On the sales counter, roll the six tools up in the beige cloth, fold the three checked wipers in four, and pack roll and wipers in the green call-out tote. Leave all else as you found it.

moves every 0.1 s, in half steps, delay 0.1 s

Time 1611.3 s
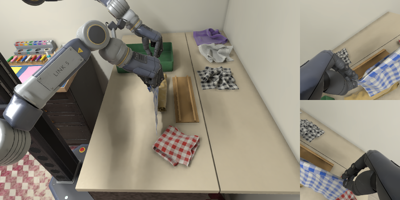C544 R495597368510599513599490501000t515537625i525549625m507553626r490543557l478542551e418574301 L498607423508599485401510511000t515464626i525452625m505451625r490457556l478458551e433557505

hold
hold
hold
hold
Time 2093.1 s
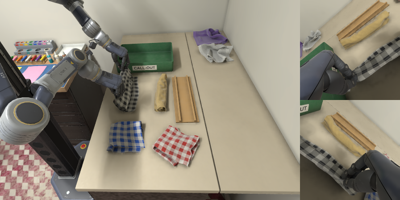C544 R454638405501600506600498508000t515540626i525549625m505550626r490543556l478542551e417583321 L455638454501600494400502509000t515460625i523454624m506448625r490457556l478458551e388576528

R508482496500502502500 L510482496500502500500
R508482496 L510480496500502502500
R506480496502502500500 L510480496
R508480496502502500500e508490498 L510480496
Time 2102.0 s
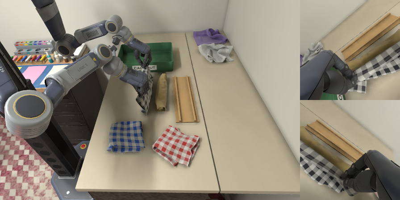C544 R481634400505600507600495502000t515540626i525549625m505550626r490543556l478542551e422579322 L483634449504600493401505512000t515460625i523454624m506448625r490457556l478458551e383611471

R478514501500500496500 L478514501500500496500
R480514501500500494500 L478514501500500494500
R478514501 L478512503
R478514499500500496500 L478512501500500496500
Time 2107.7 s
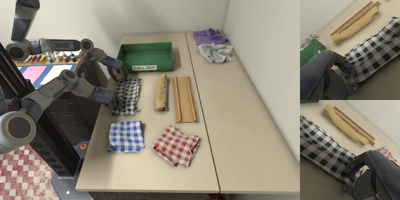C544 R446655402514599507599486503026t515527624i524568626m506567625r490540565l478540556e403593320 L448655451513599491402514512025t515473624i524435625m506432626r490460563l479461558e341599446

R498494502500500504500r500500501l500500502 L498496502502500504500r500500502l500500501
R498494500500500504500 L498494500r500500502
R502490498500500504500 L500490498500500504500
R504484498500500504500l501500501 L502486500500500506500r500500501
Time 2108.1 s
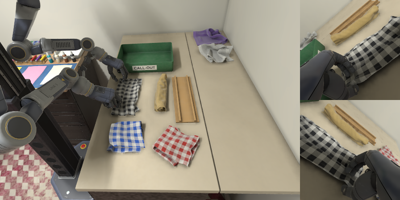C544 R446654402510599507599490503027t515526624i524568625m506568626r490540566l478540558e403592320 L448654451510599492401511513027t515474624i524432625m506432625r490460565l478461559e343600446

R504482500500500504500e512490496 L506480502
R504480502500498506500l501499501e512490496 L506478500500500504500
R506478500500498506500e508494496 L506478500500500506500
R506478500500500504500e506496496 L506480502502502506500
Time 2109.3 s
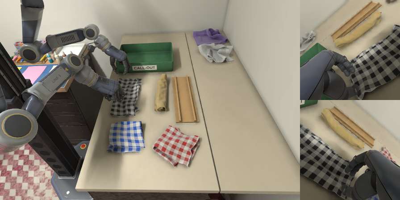C544 R450642401500600507600500504027t515526624i524568625m506568626r490540566l479539560e408589319 L452642451499600492401500513027t515474624i524432625m506433625r490460566l478461560e352605451

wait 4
R498500502
hold
hold
hold
R498498502500496500500t500495500i500506501m500506500 L500498500500504500500t500506500i500494500m500494500
R498496502498492500500 L504498500500508500500
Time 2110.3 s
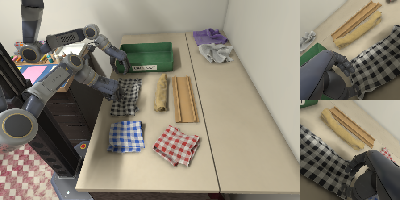C544 R450642401500600507600499504027t515526624i524568625m506568626r490540566l479539560e408589319 L452642451499600492401500513027t515474624i524432625m506433625r490460566l478461560e352605451

R498496500498486500500t500495500i500505500 L506496500500514500500
R498494502498480500500 L508496500500522500500
R496494502498474498500 L512494498500528500500
R496494502496470498500 L514492499498530502500
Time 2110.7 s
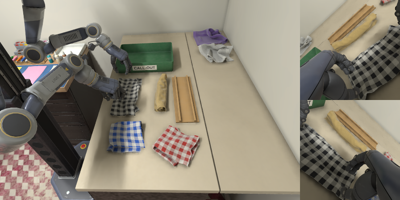C544 R450641402500600505598499517038t515521624i524573625m507574626r490540566l479539560e410585316 L454641451498600493404500527038t515480624i524427625m506427625r490460566l478461560e357608455

R496492502496468500500e525458479 L514492501498532502500
R496492502498468500500e527454479 L514492501500532500500
R496492502498468498500 L514494499500532500500
R496492502496468498500 L514494499498532500500
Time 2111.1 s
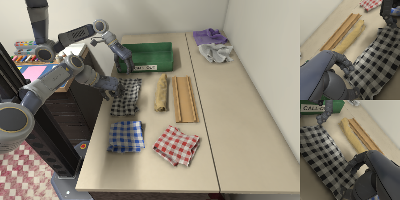C544 R449640402500600503593499538038t515520624i524574625m507574626r490540566l479539560e414578312 L457640451496600493412500547038t515480624i524426625m506427625r490460566l478461560e365610459

R496492502496468498500 L514492499498532500500
R496492502498468498500 L514492499498532502500
R496492502498468498500 L514492499498532502500
R498492502496468500500 L514492499500532500500
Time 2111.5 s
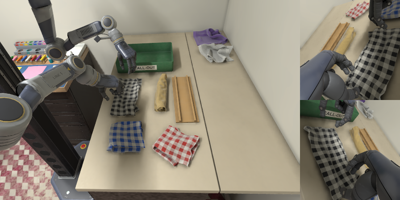C544 R449638402501600500580499560038t515520624i524574625m507574626r490540566l479539560e419569309 L461639451493600493426500568038t515480624i524426625m506427625r490460566l478461560e375611465

R498494504496468498500 L514494497500532500500
R496496508498468498500e534446509 L512496492498532502500
R496500512498468498500 L510500488498532502500
R497502514498468496500 L509502486500532502500
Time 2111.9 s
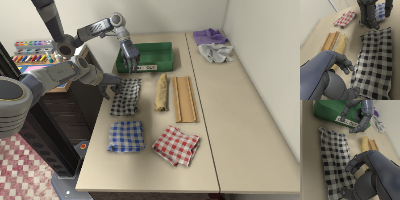C544 R449637403503600498563500578038t515520624i524574625m507574626r490540566l479539560e426557310 L464638449491599495446500584038t515480624i524426625m506427625r490460566l478461560e385610471

R497504518498468494500 L509504482500532502500
R497506520498468494500 L507506478498532502500
R495506522498468494500 L507506476498532504500e543488522
R497506522498470494500 L507506476500532504500e545486522
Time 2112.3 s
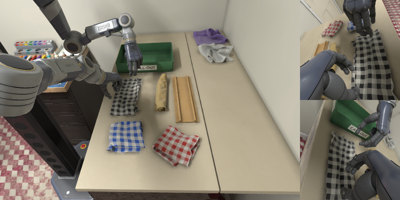C544 R449638407507600498541499591038t515520624i524574625m507574626r490540566l479539560e433549316 L467639446488599497468499595038t515480624i524426625m506427625r490460566l478461560e394608475

R497506522498470496500 L507506480500530502500
R497506520498470496500 L505506478498528502500
R497506520498476496500 L503506478498524502500
R497506520500482496500 L503508478498518502500
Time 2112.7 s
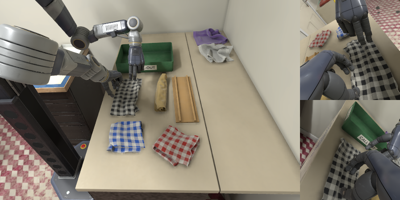C544 R449640412511599498518500598038t515520624i524574625m507574626r490540566l479539560e440541326 L469640441485599499492499600038t515480624i524426625m506427625r490460566l478461560e404605479

R497508518500486498500 L501508480500512500500
R497510518500492498500 L499508480500506500500
R497510518500496498500 L497510480498502500500
R497510518 L495510480
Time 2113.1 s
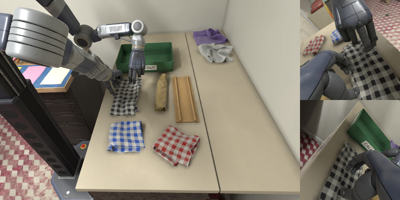C544 R449642417514599499507500600038t515520624i524574625m507574626r490540566l479539560e444540334 L469643436484599500502500600038t515480624i524426625m506427625r490460566l478461560e408604478

R497510518 L497508482500502500500
R497510518502498500500 L497508482
R499508518 L497510482
R499510518 L497510482
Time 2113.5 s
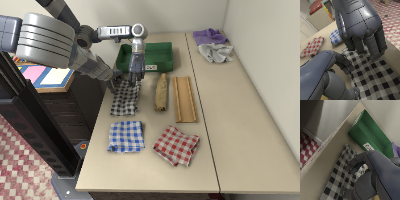C544 R449645420514599500506499600038t515520624i524574625m507574626r490540566l479539560e445542336 L469645432484599500503500600038t515480624i524426625m506427625r490460566l478461560e409603477

R499510518500498500500 L497510482498502498500
R499508516 L497508482
R497508516 L497508486
R498506512 L496506488
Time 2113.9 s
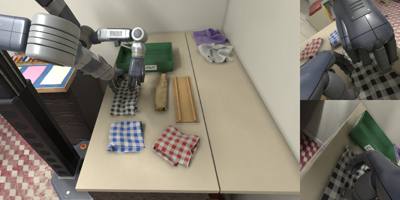C544 R449647424513599500505499600038t515520624i524574625m507574626r490540566l479539560e446544341 L469647428484599500504501600038t515480624i524426625m506427625r490460566l478461560e409604476

R498504508 L496504490
R498502506 L496502492
hold
hold
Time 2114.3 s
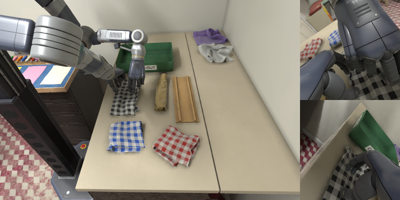C544 R449648427513599500505499600038t515520624i524574625m507574626r490540566l479539560e446545343 L469648426484599500504501600038t515480624i524426625m506427625r490460566l478461560e409604475

hold
R498500500 L498500500
R498502500502498500500 L498502500
R498506498 L498504500
R498508498 L496508500
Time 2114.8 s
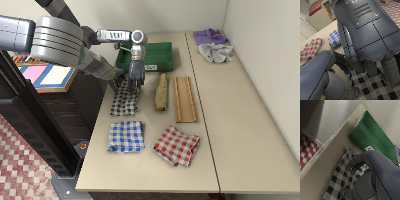C544 R449649427513599501504498600038t515520624i524574625m507574626r490540566l479539560e446546343 L469649426485599500504501600038t515480624i524426625m506427625r490460566l478461560e409604475

R496510498 L496510498500502500500
R496510498 L496510498
R496510498500500498500 L496508500
R496510498 L496508500
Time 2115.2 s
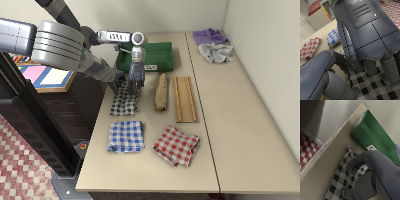C544 R449651426513599501504498600038t515520624i524574625m507574626r490540566l479539560e446548342 L468651425484599500505501600038t515480624i524426625m506427625r490460566l478461560e409604475

R496510498 L496510500
R498510500 L496510498
R498510500 L496510498
R496510500 L496508500
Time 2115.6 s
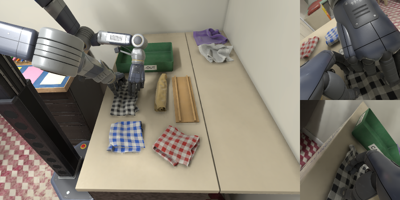C544 R449653426514599501504498600038t515520624i524574625m507574626r490540566l479539560e445551342 L468654425484599500505501600038t515480624i524426625m506427625r490460566l478461560e408604475

R496510498 L496508500
R498510498 L498508500
R498508500 L498508498
R496506500 L498506498
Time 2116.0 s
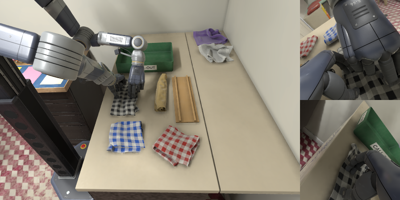C544 R449656426514599501504498600038t515520624i524574625m507574626r490540566l479539560e444553342 L468656425484599500505501600038t515480624i524426625m506427625r490460566l478461560e408604474

R498506500 L498506500
R498504500
R496502500 L498502500
hold
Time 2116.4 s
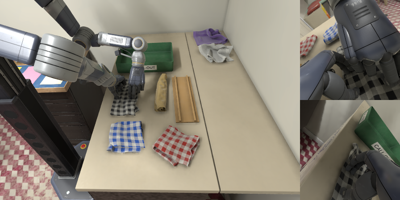C544 R449657426514599501504498600038t515520624i524573625m507574626r490540566l479539560e444555342 L468657425484599499505501600038t515480624i524426625m507427625r490460566l478461560e408604474

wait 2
R500500500
R500502500i499500500 L496504502
R498502500
L498504500
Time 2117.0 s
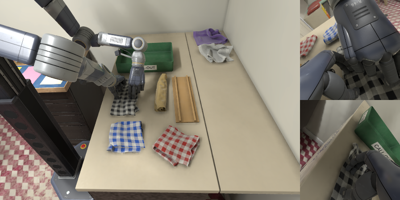C544 R449657426514599501504498600038t515520624i524573625m507574626r490540566l479539560e444555342 L468657425485599499505502600038t515480624i524426625m507427625r490460566l478461560e408604474

R498502500 L498504500500500502500m499499501
R498504500t501500500
L496506502
Ri501499501 Lm500499502
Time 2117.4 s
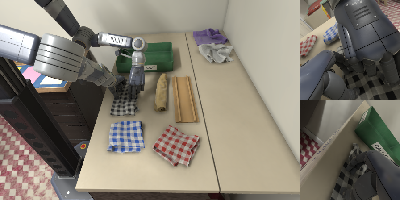C544 R449657426514599501504498600039t514520624i523573625m507574626r490540566l479539560e444555342 L468657425484599499505502600038t515480624i524426625m506427625r490460566l478461560e408604474

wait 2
L498506502
Lm500498502
Rt501501500i500501500
hold
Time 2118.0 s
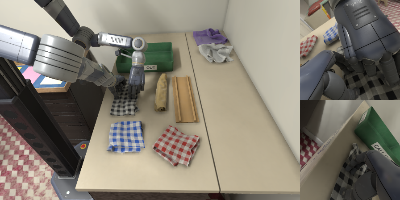C544 R449657426514599502504498600038t515520624i524573626m507574626r490540566l479539560e444555342 L468657425484599498505503600038t515480624i524426625m506427625r490460566l478461560e408604474

Ri500501499
R498504498500500500500
L496506502500500500500
R498504498502500500500 Lm500497501
R498504500504500500500 L498506500500500502500
L498506500500500502500
R498504498502500500500t502501500
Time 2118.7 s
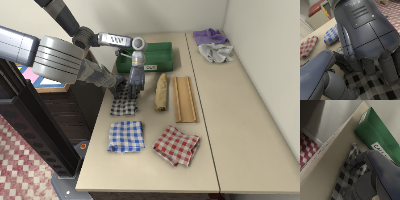C544 R449657426514599503504497600039t515520624i524573625m507574626r490540566l479539560e444555341 L468657425484599497505504600038t515480624i524426625m506427625r490460566l478461560e408604474

R498504498504500498500 L496506502498500500500
hold
hold
hold
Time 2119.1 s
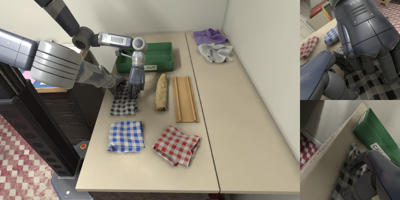C544 R449657426515599504504495600039t515520624i524573625m507574626r490540566l479539560e443557339 L468657425484599496505505600038t515480624i524426625m506427625r490460566l478461560e408604474

Lt499500501
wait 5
Rt502501501 Lt499501500
hold
Lm499498500
Lt499501499
hold
Rt502501500
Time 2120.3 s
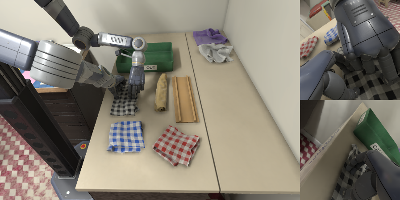C544 R449657426515599504504495600039t515520625i524573625m507574626r490540566l479539560e443557339 L468657425484599496505505600038t515480624i524426625m506426625r490460566l478461560e408604474

R498504498 Lm500498501
hold
R498504500 Lm501498501
R498504500500500500500t502501499 L498506500502500500500t500498500i500502500m501500500
Lt500494500i499504500m500503500r500500498l501500499
Lt501489499i499506499m500505499r500500497l501500497
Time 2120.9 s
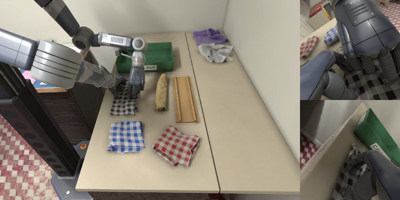C544 R449657426515599504504495600038t515521624i524573625m507574626r490540566l479539560e443557339 L468657425484599497505504600038t515479624i524427625m507426625r490460566l478461560e408604474

R498504500498500502500 L496506500
Lt500495500r500500497
Lt499500500m500502501r500500497l501500498
Rt501500501 Lt499502500m500501501l500500498
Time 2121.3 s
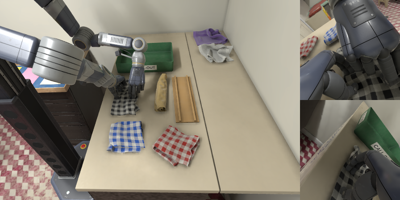C544 R449657426514599503504496600038t515521624i524573625m507574626r490540566l479539560e444555341 L468657425484599497505504600024t516470623i523432624m506431624r490460562l479461556e408604474

Lt499503501r500499498l500499498
Li501500501r500499500
Lt500503501r500499501l500500501
Rt501502500i500499500m500498499 Lr500500502
Rt500505500i500496501m500494500 Lt500497499i500504499m500503500
Lt500491497i499507498m500506499r500500499
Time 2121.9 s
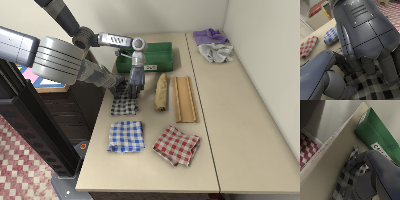C544 R449657426514599503504496600037t515521625i524573625m506573625r490540566l479539560e444555341 L468657425484599497505504600025t516472624i524432625m506432624r490459562l479460556e408604474

Rt500505500i500496500m500495500 Lt501486496i499508498m500508498r500500497l500499498
Rt500505500i500493500m500495500 Ll501499498
Rt501505500i500493500m500494500 L498504502i499504499r500500497l501499498
Rt501505500i500494500 Lt500494499m499504500r500499497l500499498
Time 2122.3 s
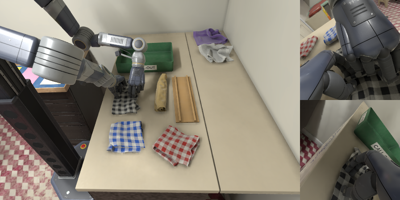C544 R449657426514599503504496600027t514525625i524568626m506567625r490540566l479539560e444555341 L468658425484599497505504600009t516462621i523440624m507437623r490459560l478460554e408604474

R498506498t501505500i500493500m500494500 L496504502i500503500
Rt500505500i500493500m500494500 Li500503500m500505500l500499498
R498504498t500505500i500493500m500494500 L498506502t499493498i500504500r499499499
Rt500505500i500493500m500494500 Lt499493498m500506499
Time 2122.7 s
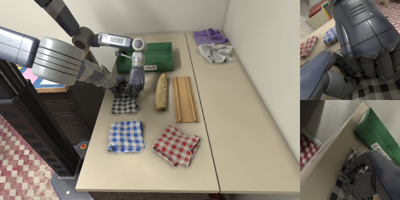C544 R449657426514599504504496600013t515531625i524559626m507559626r490540566l479539560e444556340 L467658425485599497506504600006t517461622i523442624m506439623r490458557l478458552e408604474

Rt500506500i500493500m500494500 Lt499492498i500504499r499499499l500500499
Rt500506500i500492499m500494500 Lt499493498m500505500r500499499
Rt500506499i500491498m500494499 Lt499493498i500504499
Rt501508499m500493499 Lt499492498m500504500
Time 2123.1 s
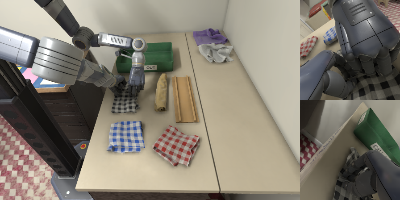C544 R449657426514599504504496600004t514535625i524554627m507554626r490540566l479539560e444556340 L468658425484599496506504600002t517459622i523443624m506442622r490457556l478458551e408604474

R498506498t501508498m499495498r500500499 Lt499492497i499505498
Rt502516495i497493497m499492496r500500497l500500498 Lt499491497m499504499
Rt502523492i496490496m498489494l501500497 Li499506498
Rt503523492m499488494r500500497
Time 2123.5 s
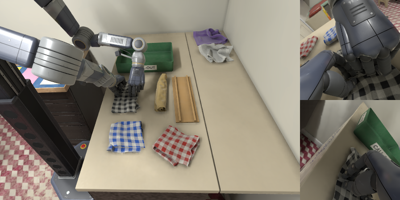C544 R449657426514599504504496600000t514536625i525550626m507552627r490540565l479539559e444556341 L468658425485599497506504600001t517459622i523443624m506443623r490457556l478458551e408604474

Ri496489496r500500497l501501497
Rr500500497
R498506498500500500500r500500497l500500498
Rt502523492r500500497l500500498
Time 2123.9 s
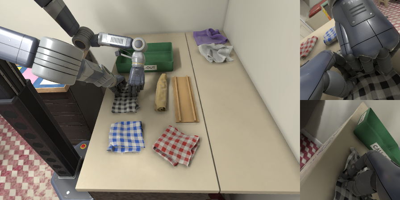C544 R449657426514599504504496600000t515536625i524549625m509552627r490540561l479540555e444556341 L467658425484599497506504600001t517459622i523443624m506443623r490457556l478458551e408604474

Rl500500498 L498504500m500504499
Rr500501497l500501498
Rl500501498
Rr500501498 L498506502
Rr500501498l500501499
Rl500501499
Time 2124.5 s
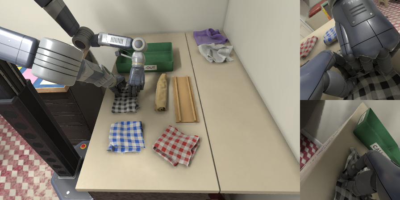C544 R449657426514599504504495600000t515536626i524549625m509552627r490541557l478541552e443556340 L467658425484599497506504600001t517459622i523443624m506443623r490457556l478458551e408604474

Rr500501499
Rr499502499
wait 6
L498504500
hold
L498506502
hold
hold
L498504500
hold
R496502498 L498502502502498500500m500504499
R498500498 L498498502
R498498498 L498496500
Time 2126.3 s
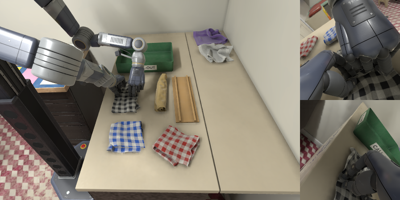C544 R449657426514599504504496600000t515536626i524549625m509552627r489543556l478542551e443556340 L468658425484599497505504600001t518459622i523443624m506443623r490457556l478458551e408604474

R496494500 L498492500
R496492500498500500500 L498490500t499490496m500504499
R498490500 L498490500
R498490500 L498490502502498502500
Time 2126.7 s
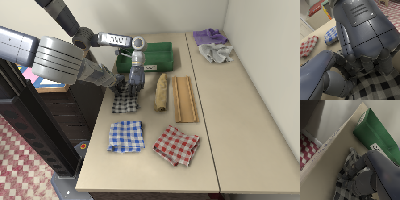C544 R449656426514599503504497600000t515536626i524549625m509552627r489543556l478542551e444554341 L468656425484599497505503600000t517459622i523443624m506444623r490457556l478458551e407604474

R498492500 L500490502i499507498m500504498
R498492500 L500490500
R498490502 L500490500
R498488502 L498488500m499505498
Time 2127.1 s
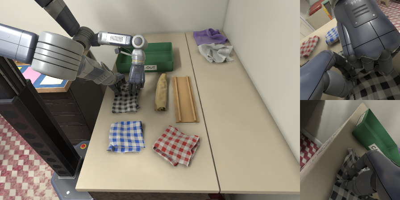C544 R449654426514599503504497600000t515536626i524549625m509552627r489543556l478542551e444552341 L468654425483599498504503600000t518459622i523444625m506444623r490457556l478458551e408604474

R498488502498500500500 L498486502t499489496
R498486502 L498486502
R498486502 L500486502502500500500
R500486504 L500486502
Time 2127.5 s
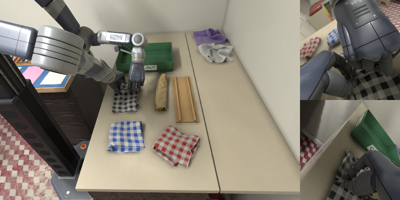C544 R449651427514599502504498600000t515536626i524549625m509552627r489543556l478542551e445549342 L468652426483599498504503600000t517459622i524444625m506444623r490457556l478458551e408604475

R500486504 L500484502
R498484502498500498500 L498484502
R498486502 L498484502
R498488502 L498486502502500500500
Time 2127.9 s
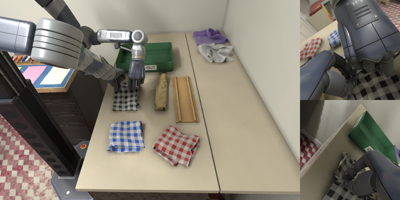C544 R450648427514599501504498600000t515536626i524549625m509552627r489543556l478542551e446546342 L468648426483599499504502600000t517459622i524444625m506444623r490457556l478458551e409604475

R498488502 L500488502
R498492502 L498492502
R498496500 L498494500
hold
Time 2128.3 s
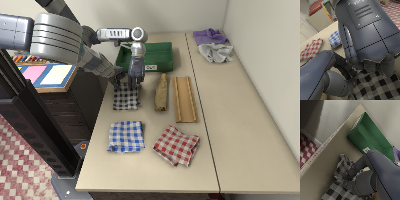C544 R450646428515599501504498600000t515536626i524549625m509552627r489543556l478542551e446544343 L468646427483599500504501600000t517459623i524444625m506444623r490457556l478458551e409604475

hold
hold
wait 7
R496496498 L498496500
R496494498 L498494500
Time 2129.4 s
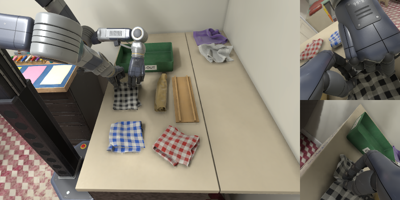C544 R450646428515599501504498600000t515536626i524549625m509552627r489543556l478542551e446544343 L468646427483599500504501600000t517459623i524444625m506444623r490457556l478458551e409604475

R498490500 L498490500500500498500
R498486500 L498486500
R498482500500500502500 L498482502
R498480500 L500480502
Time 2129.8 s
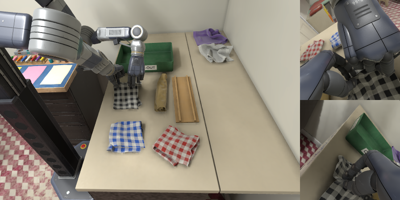C544 R450643428514599501504498600000t515536626i524549625m509552627r489543556l478542551e447540343 L469643427484599500504501600000t518459623i524444625m506444623r490457556l478458551e409603475

R498480502 L500480500
R498480502 L500480500
R498480500 L500478500
R498480500 L500478500
